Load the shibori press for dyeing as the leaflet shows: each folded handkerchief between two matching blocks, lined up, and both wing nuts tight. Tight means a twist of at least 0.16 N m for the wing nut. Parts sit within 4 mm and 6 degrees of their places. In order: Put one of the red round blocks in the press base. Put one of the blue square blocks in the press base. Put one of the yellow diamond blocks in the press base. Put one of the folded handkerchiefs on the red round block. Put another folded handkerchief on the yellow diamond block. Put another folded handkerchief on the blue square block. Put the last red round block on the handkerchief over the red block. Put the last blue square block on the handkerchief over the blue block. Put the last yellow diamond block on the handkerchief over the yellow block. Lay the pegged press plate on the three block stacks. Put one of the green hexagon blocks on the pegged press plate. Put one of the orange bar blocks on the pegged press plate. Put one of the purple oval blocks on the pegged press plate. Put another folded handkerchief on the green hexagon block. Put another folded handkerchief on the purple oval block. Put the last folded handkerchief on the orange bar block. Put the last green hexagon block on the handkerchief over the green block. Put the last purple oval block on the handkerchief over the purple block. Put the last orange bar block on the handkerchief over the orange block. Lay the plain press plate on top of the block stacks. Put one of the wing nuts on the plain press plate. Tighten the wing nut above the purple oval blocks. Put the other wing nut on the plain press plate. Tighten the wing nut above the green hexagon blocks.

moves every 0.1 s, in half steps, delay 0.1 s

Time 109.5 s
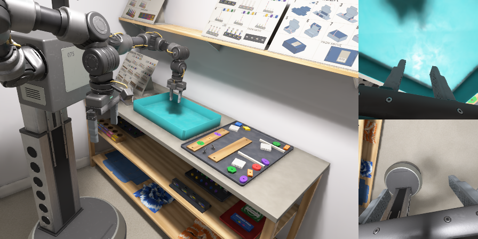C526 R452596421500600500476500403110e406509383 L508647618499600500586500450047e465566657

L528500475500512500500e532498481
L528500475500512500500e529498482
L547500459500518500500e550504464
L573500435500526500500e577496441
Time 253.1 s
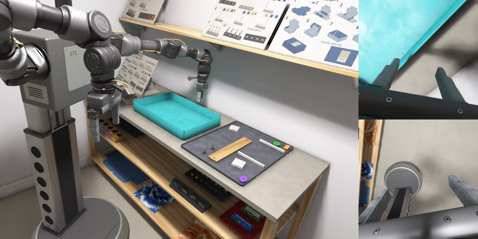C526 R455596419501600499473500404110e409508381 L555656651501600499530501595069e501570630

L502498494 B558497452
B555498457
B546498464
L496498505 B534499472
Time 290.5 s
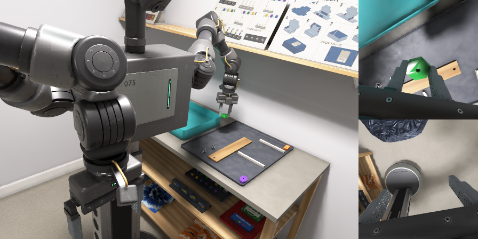C526 R477597336500600500430500429110e418508326 L578646577501600500600499503039e539527572

hold
hold
hold
B498500501
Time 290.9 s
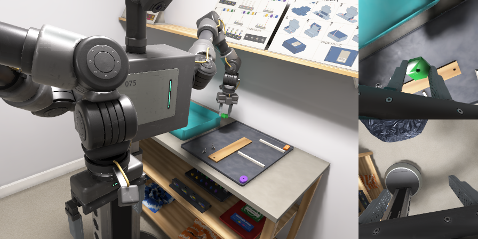C526 R477597336500600500430500429110e418508326 L578647577500600500600500503039e540527572

B492500506
L500500500 B483500512
B473500519
B465499524
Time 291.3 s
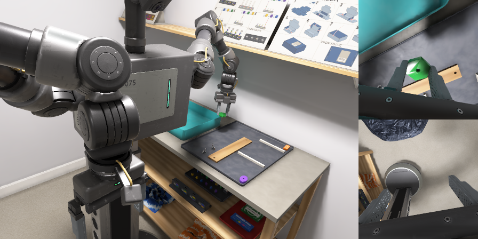C526 R478597338500600500431500427110e418508328 L574646581500600500600500505039e535527577

R495496507 L493500506 B457499530
L496500505 B449499534
B443498538
B438498544
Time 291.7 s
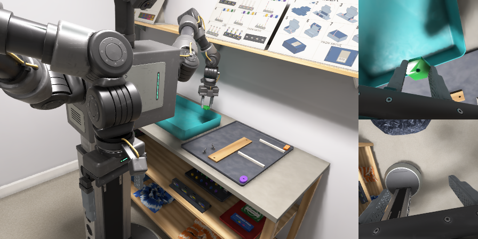C526 R476597354500600500438500422110e418508339 L551647604500600500599500514039e513527596

B434497546
B431497547
R499500502 B430497549
B429497548
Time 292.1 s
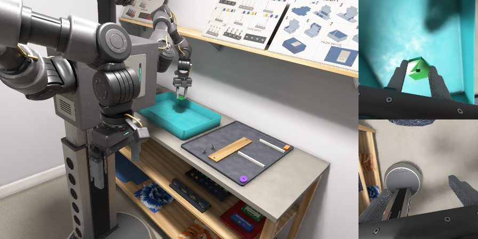C526 R472597378500600500449500414110e417508354 L511647636500600500596500527039e475527622

B432497548
R500500496 B434497546
B438497543
B440498540
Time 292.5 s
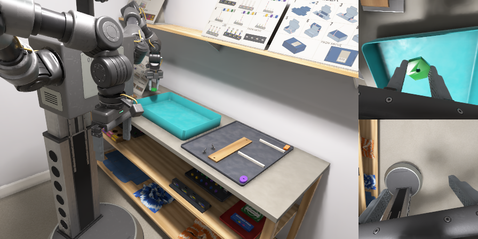C526 R463596402500600500462500407110e413508371 L465647663501600500591499541039e432527644

B448498535
B454498532
B462499527
B471499518
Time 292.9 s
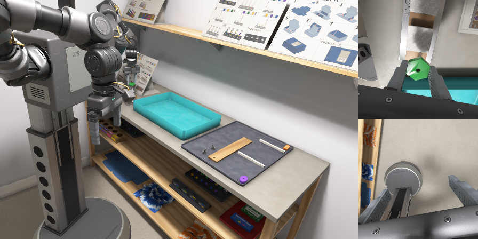C526 R454596420500600500473500404110e407508383 L426647680501600500586499551039e395527657

R504504495 L506498496 B479499514
L506498496 B488499508
hold
hold
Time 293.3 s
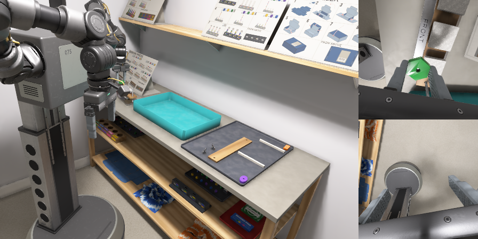C526 R449596427500600500477500403110e404508388 L410647685501600500584499555039e380527661

hold
hold
hold
hold
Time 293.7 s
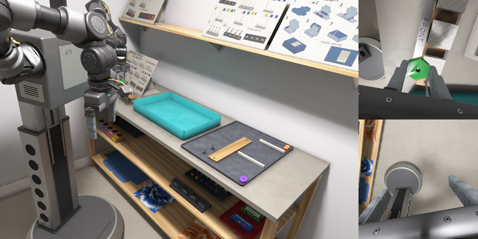C526 R450597426500600500477500403110e404508388 L412646685500600500584500555039e381527661

hold
R501500498
hold
hold
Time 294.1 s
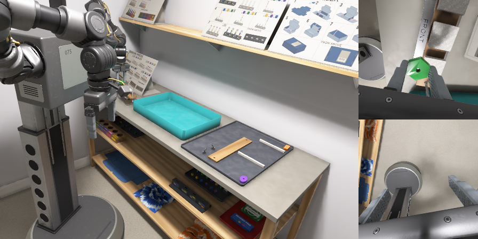C526 R449597427500600500477500403110e404508388 L411647685500600500584500555039e380527661

L493500521 B500500500
L487500547
L480500578
L474500604
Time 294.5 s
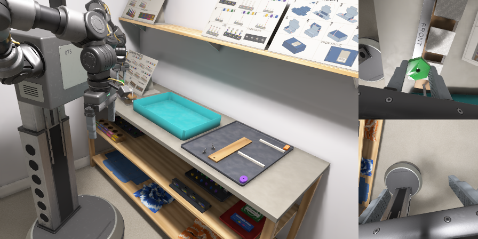C526 R449597426500600500477500403110e404508388 L410646689500600500584500555039e381528662

L469500617
L469500611502498501500
L476498588
L485498557
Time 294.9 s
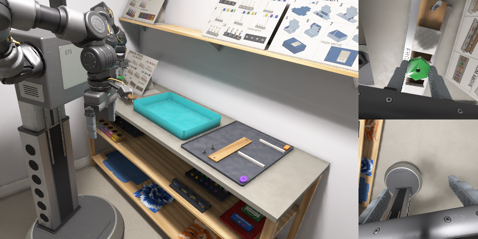C526 R449597427500600500477500403110e404508388 L404647712501600500583500555039e387534666

L493498527
hold
hold
hold
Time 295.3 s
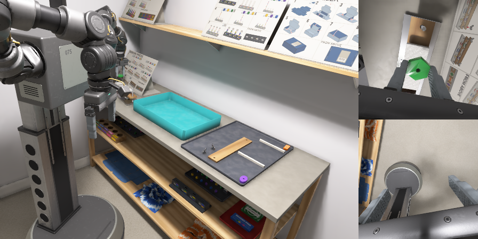C526 R449597427500600500477500403110e404508388 L402646720500600500583500555039e390538668

hold
L496516498
L494534498497500501500
L495548496
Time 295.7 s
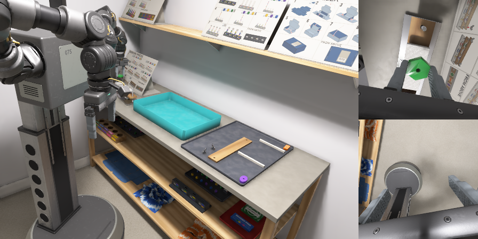C526 R449597427500600500477500403110e404508388 L402648720500600500583500555039e390539668

L496552498500502500500
L498544499
L500526500
L500512500
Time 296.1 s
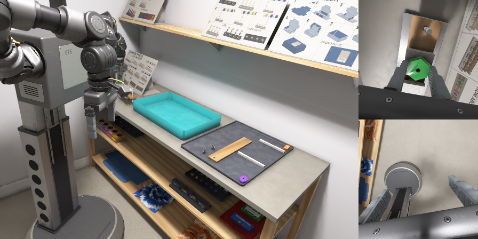C526 R449597427500600500477500403110e404508388 L401658720500600499584500555039e391547670

hold
hold
hold
hold
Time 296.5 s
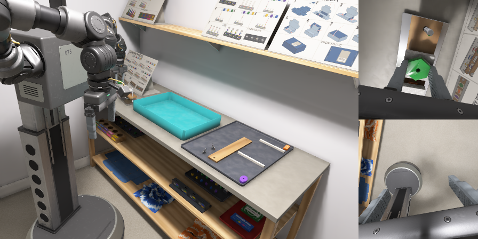C526 R449597426500600500477500403110e404508388 L401659720500600500584500555039e391548670

L501500498500500500511
hold
hold
hold
hold
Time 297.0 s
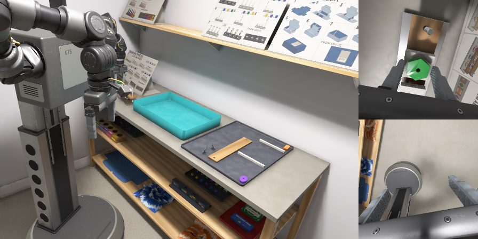C526 R449597427500600500477500403110e404508388 L401659719500600500584500555050e391548670

hold
L500490500
L500470500
L506450490
L522440472
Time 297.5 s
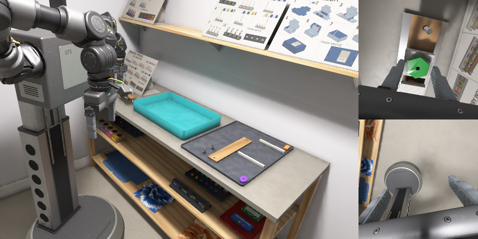C526 R449597427500600500477500403110e404508388 L401657720500600500584500555050e391545670

L545450445500502500471
L566472419500504500500
L579490403498506499500
L584498398498510499500
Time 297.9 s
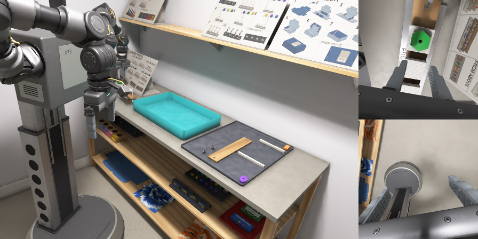C526 R449597426500600500477500403110e404508388 L410647709500600500584500554035e389533666

L585500399498512499500
L584500397498512499500e524492504
L584500397500512500500e532500507
L584500397500514500500e546506510
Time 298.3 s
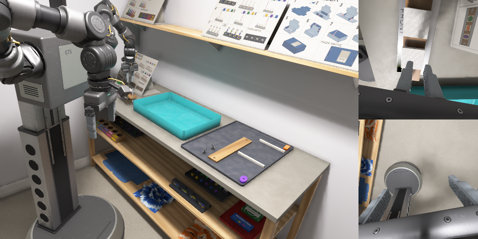C526 R449597427500600500477500403110e404508388 L427646687500600500588500547021e393529666

L584502398498514499500e556510512
L583500400498514499500e566518514
L584500398497516501500e574524516
L584500397500518500500e585532514
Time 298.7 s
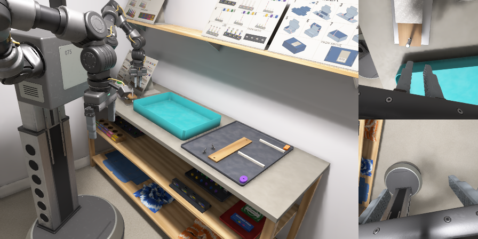C526 R449597426500600500477500403110e404508388 L445646665500600500593500538021e404530668

L584502397500518500500e592542513
L584500397498516499500e596552510
L584500397498518499500
L584500397500518500500
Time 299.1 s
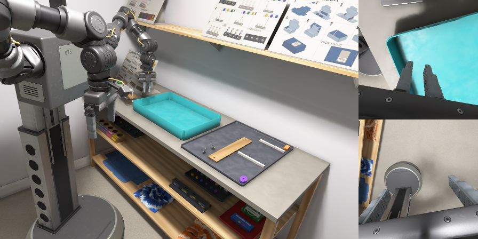C526 R449597426500600500477500403110e404508388 L463646643500600500597500526021e423539671

L584502398500518500500
L584502398500518500500
L570500416500514500500
L541498448500510500500
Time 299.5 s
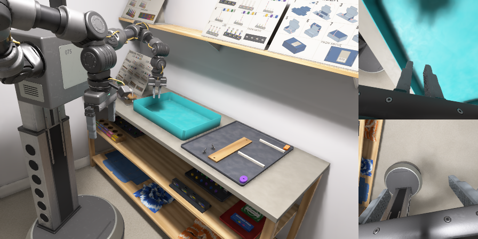C526 R449597427500600500477500403110e404508388 L480646622500600500599500512021e447557668

L520500474
L509502484500502500500
Re499500502 L511500485500502500500e520502489
L515498485500504500500e523494492
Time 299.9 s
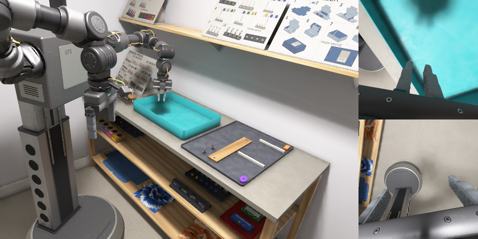C526 R449597427500600500477500403110e404508388 L487646614500600499600500508021e457565663

L518496482
L516498483500504500500
L513500484
L513500484500502500500
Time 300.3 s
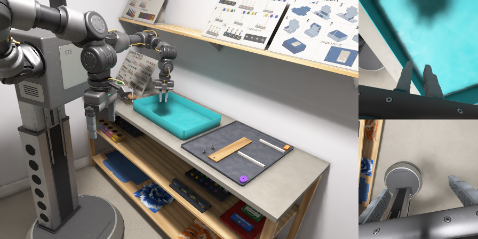C526 R449597426500600500477500403110e404508388 L490646610499600499600501505021e461565661

L513500484501504498500e522496488
L513500484e520494489
L523498471500504500500e533496479
L547500439499510502500e568492452
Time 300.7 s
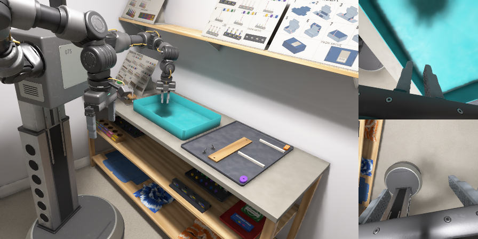C526 R449597427500600500477500403110e404508388 L493646607500600500600500503021e466565658

L572500411500516500500e598478422
Re502498501 L584500398500518500500e604462402
L585500395500518500500e597448393
L585498399501516498500e583460389
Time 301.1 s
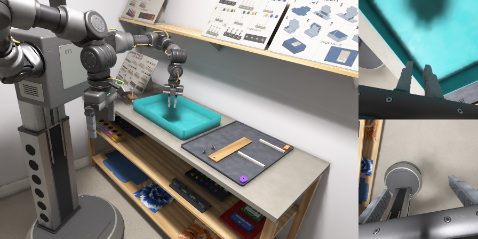C526 R449597427500600500477500403110e404508388 L506647590499600499600501493021e483561643

L584496398501516498500e573466383
L581498399500514500500e561476385
L584500398498514499500e552486381
L584512398498514499500
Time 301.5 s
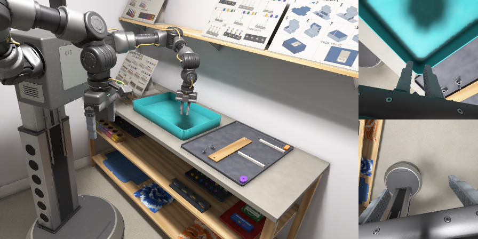C526 R449597427500600500477500403110e404508388 L523646569499600500598501482021e499553618

L580528401499514497500
L575550408501512498500
L567566417501510498500
L559578425498508499500
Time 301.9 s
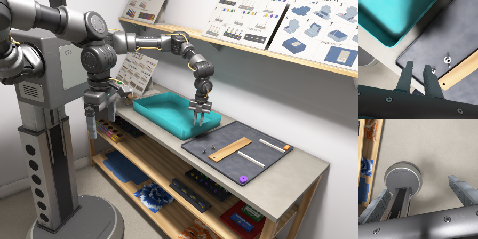C526 R449597426500600500477500403110e404508388 L541652548499600500596501472021e507557591

L550576437498506499500
L536560456501504498500
L522536474
L509518489
